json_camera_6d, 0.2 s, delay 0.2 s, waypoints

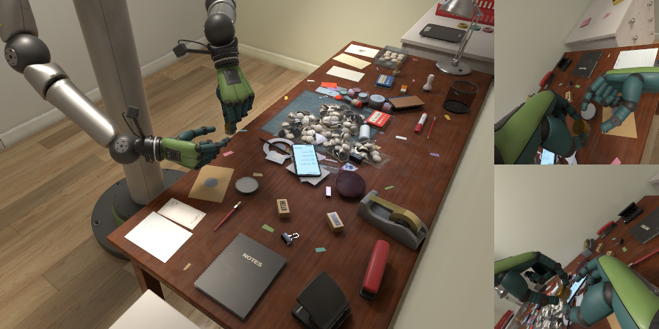R -71 -71 887, 77 -39 51, 64 50 -58, 28, tips 15 17 124, 15 76 126, 6 44 74, -10 40 66, -22 39 59. L -42 -99 894, 0 76 66, -35 -61 71, 12, tips 15 -29 124, 16 -67 125, 7 -45 63, -10 -43 56, -22 -42 51. Camera 648, 0 -76 -65
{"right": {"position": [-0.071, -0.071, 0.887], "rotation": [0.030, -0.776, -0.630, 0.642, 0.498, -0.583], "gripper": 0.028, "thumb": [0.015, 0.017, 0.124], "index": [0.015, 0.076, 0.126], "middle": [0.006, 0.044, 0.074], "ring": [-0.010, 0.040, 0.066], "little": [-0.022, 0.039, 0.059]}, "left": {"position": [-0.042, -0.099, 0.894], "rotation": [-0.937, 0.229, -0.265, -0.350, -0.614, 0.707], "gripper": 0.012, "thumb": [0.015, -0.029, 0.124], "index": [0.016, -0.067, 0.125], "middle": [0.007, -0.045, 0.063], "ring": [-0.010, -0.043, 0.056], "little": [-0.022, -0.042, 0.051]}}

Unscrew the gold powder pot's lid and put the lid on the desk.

{"right": {"position": [-0.067, -0.072, 0.888], "rotation": [0.029, -0.777, -0.629, 0.681, 0.475, -0.557], "gripper": 0.022, "thumb": [0.015, 0.021, 0.123], "index": [0.015, 0.071, 0.125], "middle": [0.007, 0.043, 0.073], "ring": [-0.010, 0.040, 0.066], "little": [-0.021, 0.039, 0.059]}, "left": {"position": [-0.042, -0.099, 0.893], "rotation": [-0.966, 0.165, -0.199, -0.259, -0.628, 0.734], "gripper": 0.000, "thumb": [0.016, -0.043, 0.120], "index": [0.018, -0.053, 0.121], "middle": [0.007, -0.044, 0.064], "ring": [-0.010, -0.043, 0.056], "little": [-0.021, -0.042, 0.051]}}
